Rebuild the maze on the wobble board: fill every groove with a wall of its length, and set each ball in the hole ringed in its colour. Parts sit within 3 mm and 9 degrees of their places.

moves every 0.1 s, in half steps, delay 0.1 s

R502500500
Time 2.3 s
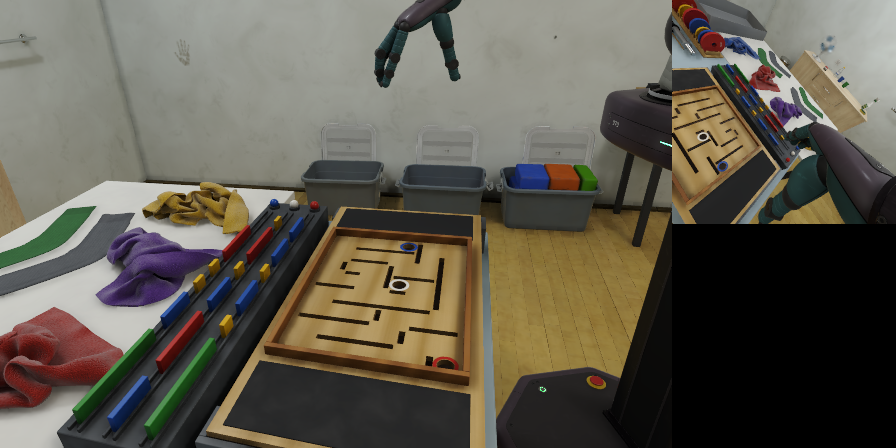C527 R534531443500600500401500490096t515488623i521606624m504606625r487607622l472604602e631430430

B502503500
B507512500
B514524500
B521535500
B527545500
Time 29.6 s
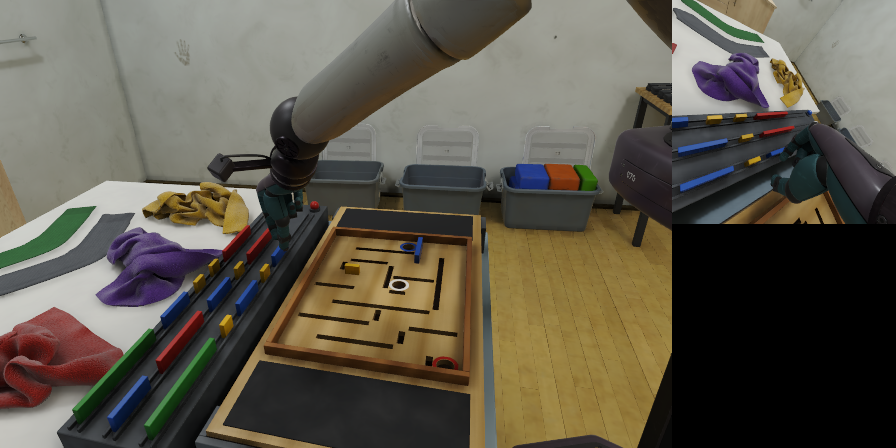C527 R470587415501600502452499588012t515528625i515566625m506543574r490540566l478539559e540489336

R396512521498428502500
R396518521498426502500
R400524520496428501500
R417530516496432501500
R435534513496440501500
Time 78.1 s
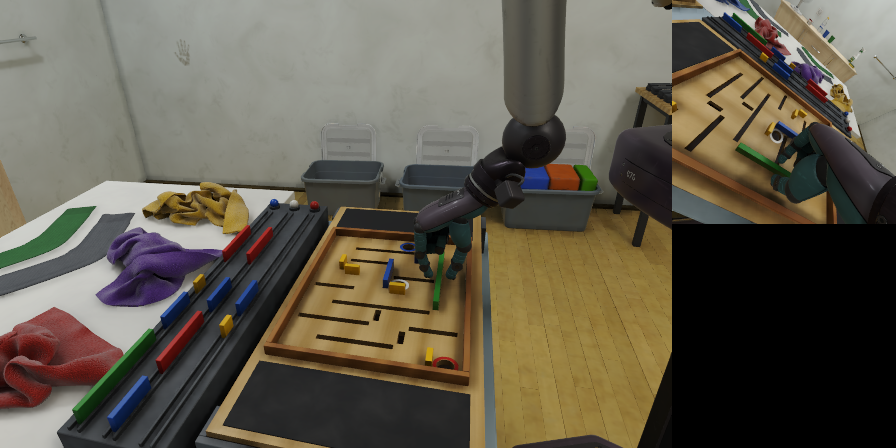C527 R535596399501600499405501530013t515526625i516565626m507543569r490541561l478540556e553457395

R428456538i500498500m499500502r500500502l500500502
R400464552500498500500t500502500m499500502r500500502
R380472561
R375480567i500499500m500500502r500499501l501500501
R373486567500498502500r500499501
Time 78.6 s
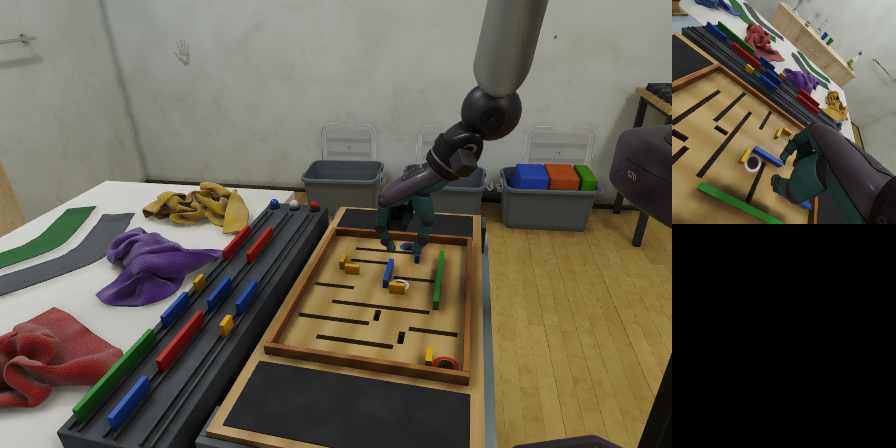C527 R520588407501600499404501530012t515528624i515567625m506543573r490541565l478540559e561450395

R373492567l500499501
R373498567
R373500567
R373506565502498502500
R373510565
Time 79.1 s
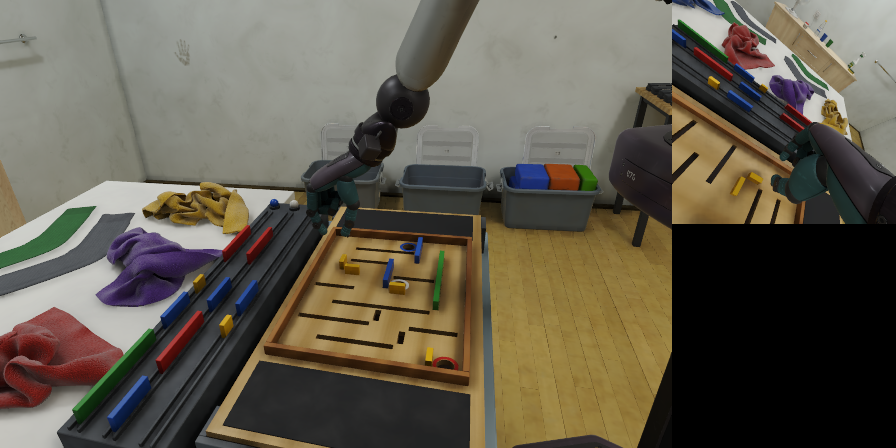C527 R492587421501600499404501529012t515528624i515566625m506543574r490540566l478539560e557456404

R375518565
R380522563
R395530554500498502500
R417534543
R448534527
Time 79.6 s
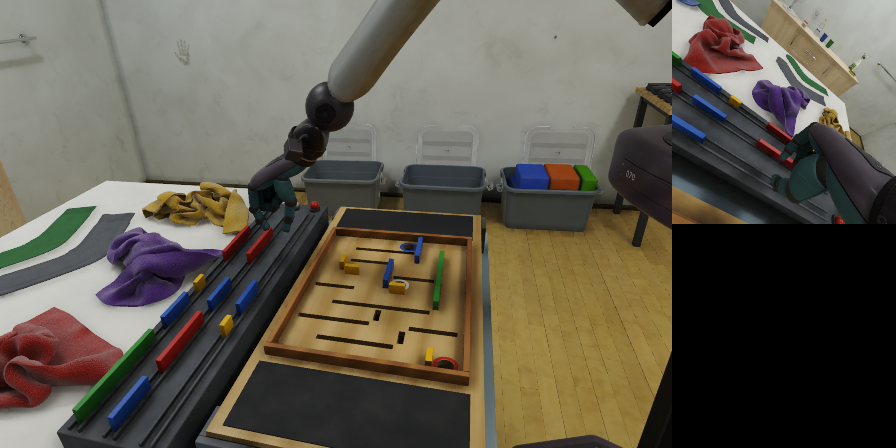C527 R466591435501600499404501528012t515528624i515566625m506543574r490540566l478539560e550472415

R474526514
R492516503
hold
R500500498502500500500
hold
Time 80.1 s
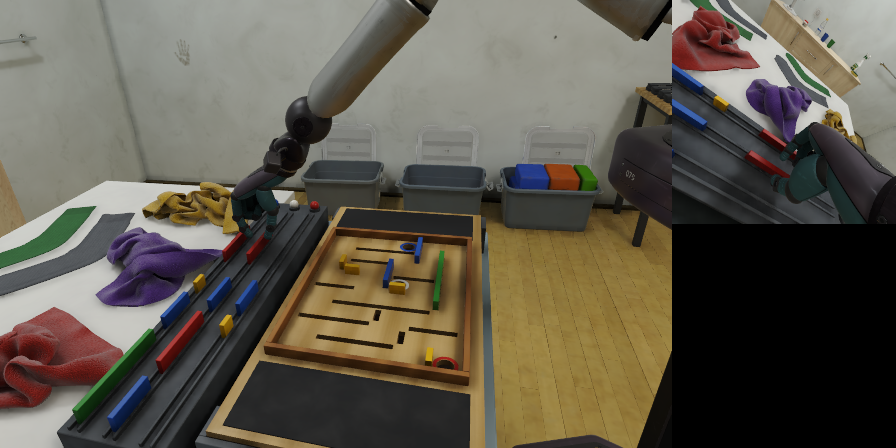C527 R459596438500600499404500527012t515528624i515566625m506543574r490540566l478539560e547481419

R502498498
hold
hold
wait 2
R502496498
hold
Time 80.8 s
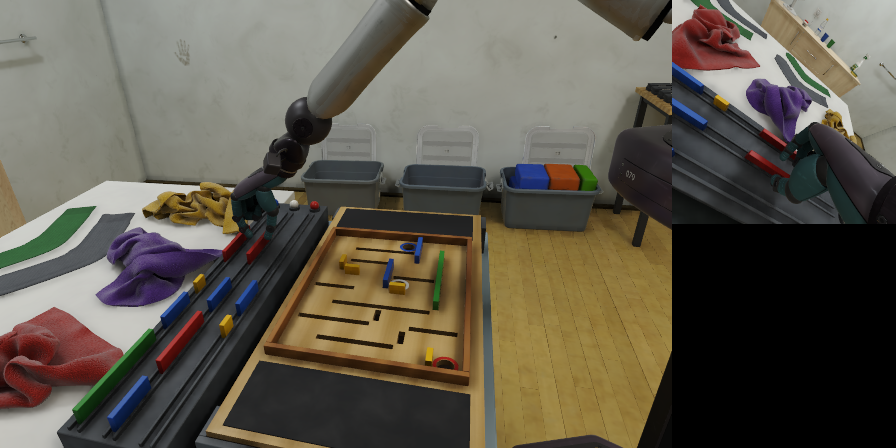C527 R459596438500600500404500527012t515528624i515566625m506543574r490540566l478539560e546481418

hold
hold
R502510500t500505500i500496500
R502520502
R502526502t500505500i500496500
R502520502t500505500i500496500
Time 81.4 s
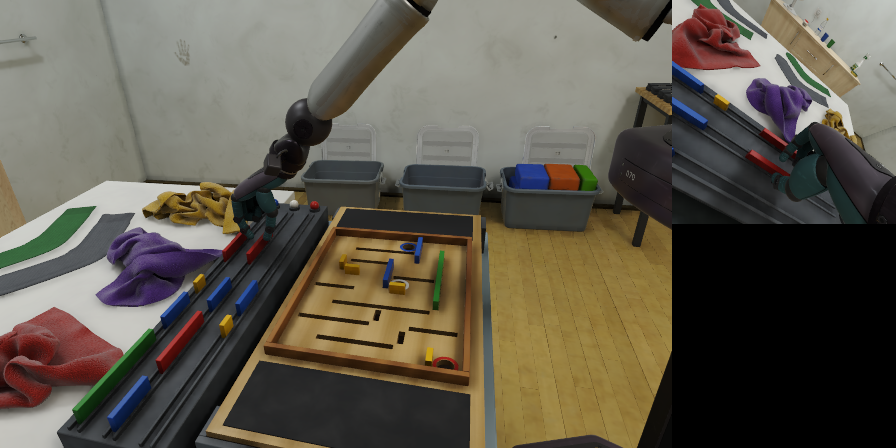C527 R459597438500600500404500527007t515531625i515563625m506543574r490540566l478539560e546482418

Rt500505500i500496500
Rt500505500i501495500
Rt500505500i501495500
R500498498t499500500i501495500
Rt500504498i500497498m500500499l501500499
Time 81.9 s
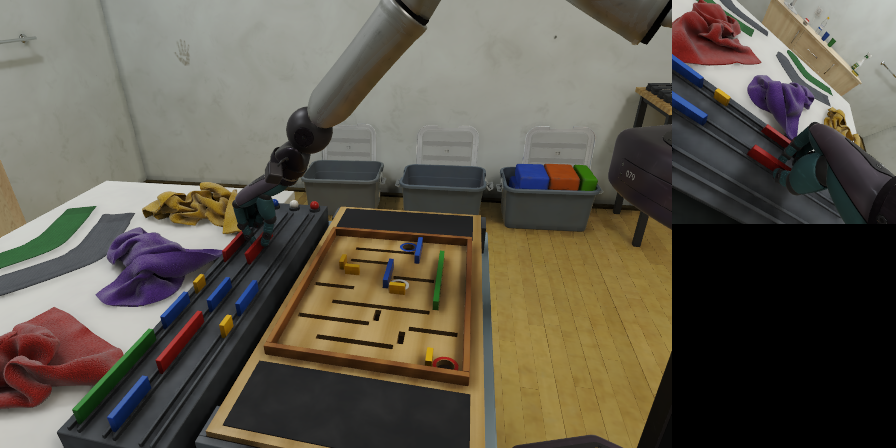C527 R459600439500600500404500527000t515537625i516558626m506543574r490540566l478539560e545484419

Rt500506498i500496498m500500497r500500498l501500497
Rt501509498i501496499r500500497
Rt501507498i501495499m500500497l500500497
Rm500500497r500500497l500501498
Rm500500497l500501498
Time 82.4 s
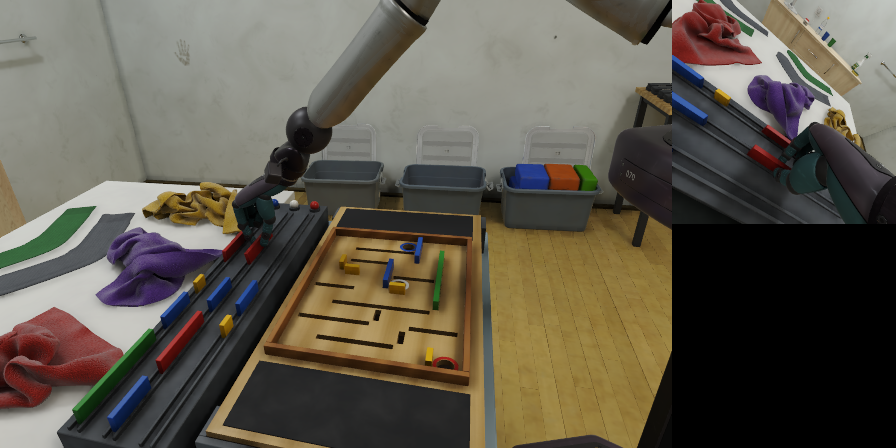C527 R459600438500600500404500527000t515538625i516558626m506543571r491540563l479539557e545484419

hold
Rm500500498r499501499l500501499
R502492498
R502478498
R507462491498506500500
R515450478498516498500
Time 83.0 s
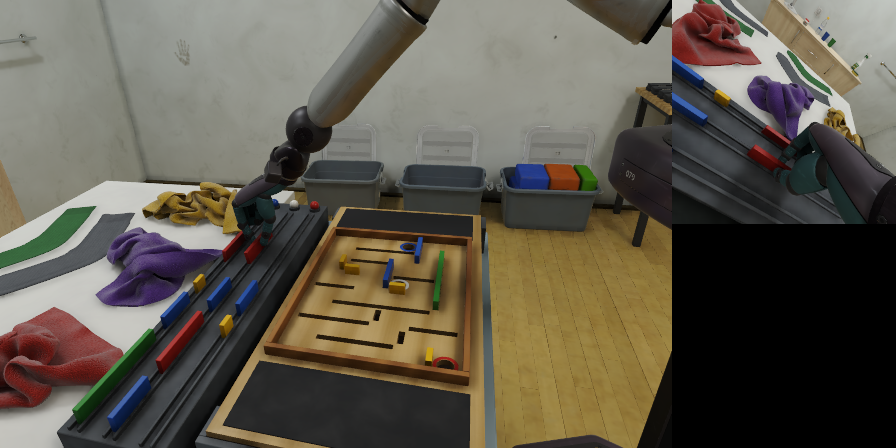C527 R459599438500600500404500527000t515538624i516557626m506544568r490541560l478541554e545483419

R531448452497534495500
R547452424495552493500
R561458402495566493500
R568464393495572493500
R571470389495574493500
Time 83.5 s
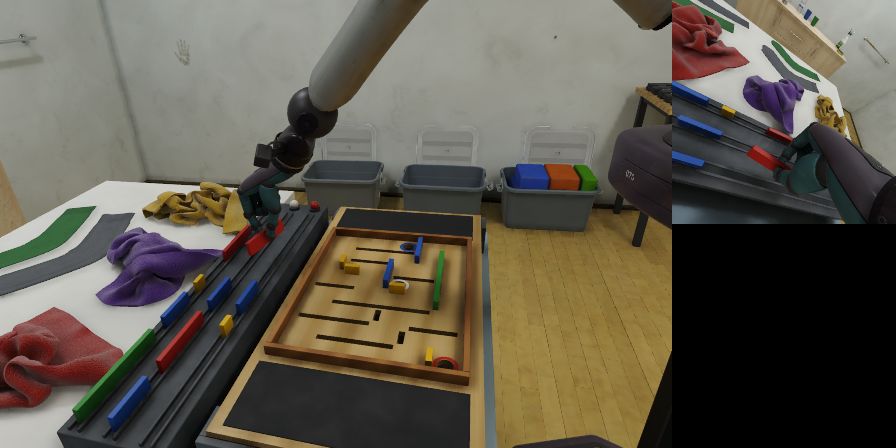C527 R466590427503600496414505550000t515538624i516557626m506544567r490541560l478541554e542470394

R571478389495574493500
R573484387495574493500
R573490385495574493500
R573494385495574493500
R573498385493574493500
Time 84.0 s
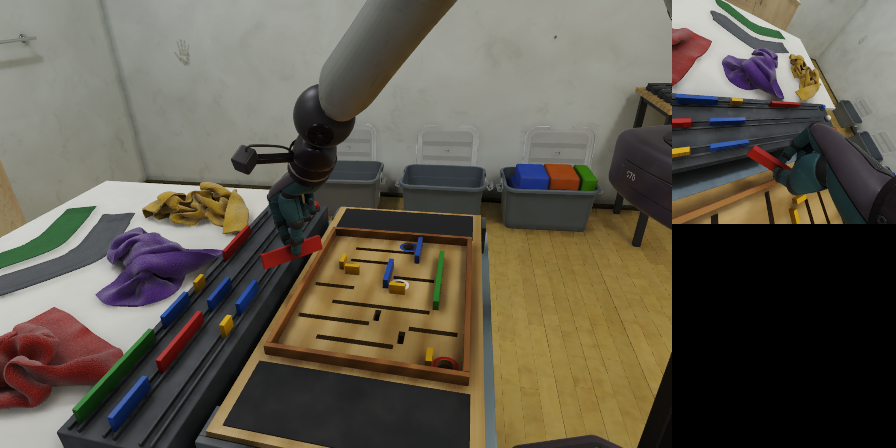C527 R480586404503599489451511587000t515538624i516557626m506544567r490541560l478541554e544468350

R575504386493574491500
R575508386493574491500
R570512393493572491500
R562514408493568491500
R546516432495556493500
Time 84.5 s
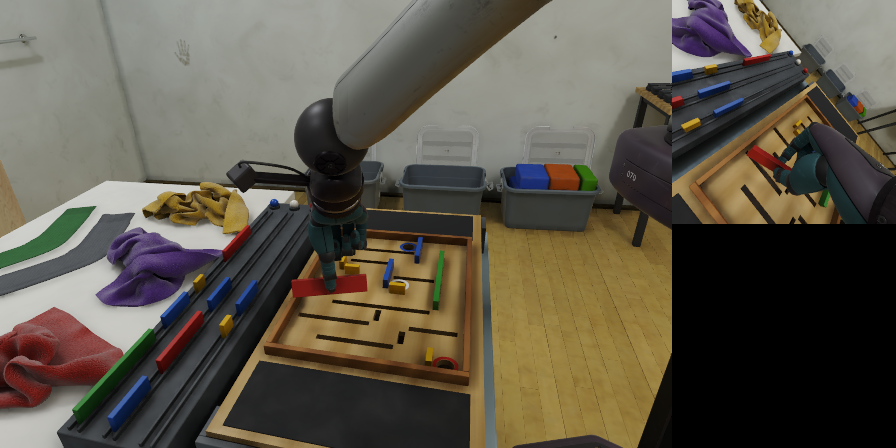C527 R495587379501599483503517599000t515538624i516557626m506544567r490541560l478541554e554473326

R531516456495538495500
R517514478497522495500
R509508491
hold
hold
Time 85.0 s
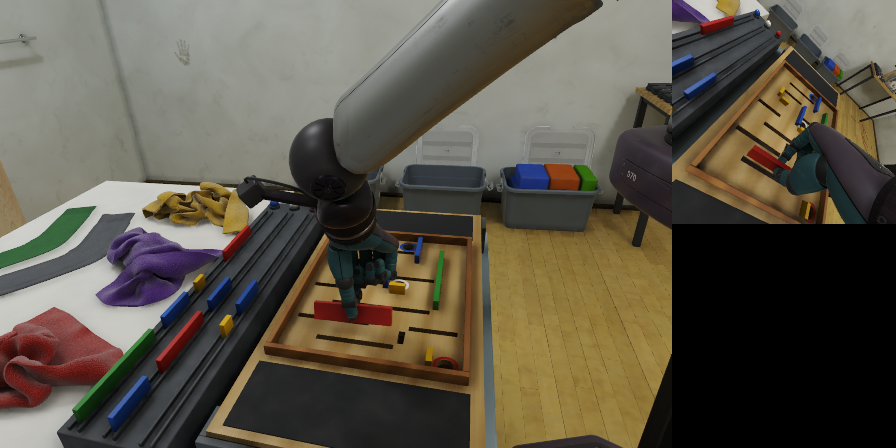C527 R501590370499598481529519594000t515538624i516557626m506544567r490541560l478541554e556477321

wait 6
R501498504
hold
hold
R501518494506498501500
R500534484512498502500
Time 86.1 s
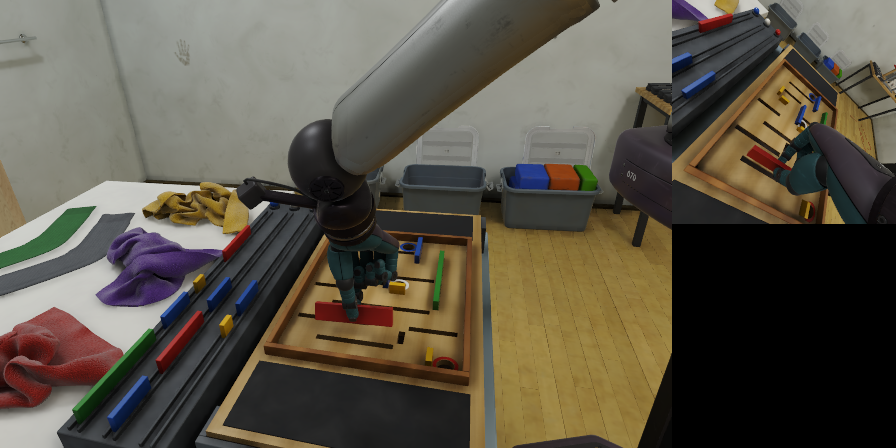C527 R501590370499598480530519593000t515538624i516557626m506544567r490541560l478541554e556477322

R501538482
R501528490506498501500
R504516501
R503508507
R503504508500500500500
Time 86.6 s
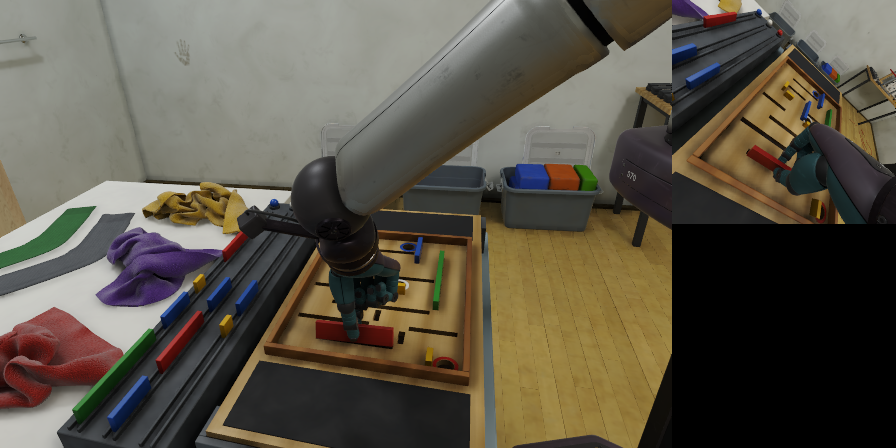C527 R501596367499599486529514595000t515538624i516557626m506544567r490541560l478541554e556483317

R501502508
R497500506506500499500
R494500501512500498500
R492500497523500497500
R495502493527500498500
